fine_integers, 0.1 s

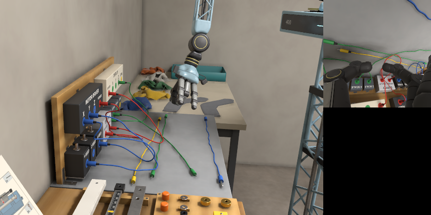R 561 -204 113, 37 22 -90, -13 97 19, 23, tips 0 -24 158, 30 125 157, 0 22 160, -30 122 159. Base. Camera 880 1143 529, -18 -94 -30, -98 18 4
56070,-20409,11281,-1221,27300,2960,2300,0,-2397,15798,3034,12459,15695,0,2233,16008,-3034,12236,15915,0,0,0

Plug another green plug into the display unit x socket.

55045,-16939,11298,-3591,27492,2987,2339,0,-2465,15801,3034,12389,15718,0,2228,16016,-3034,12525,15636,24,0,1
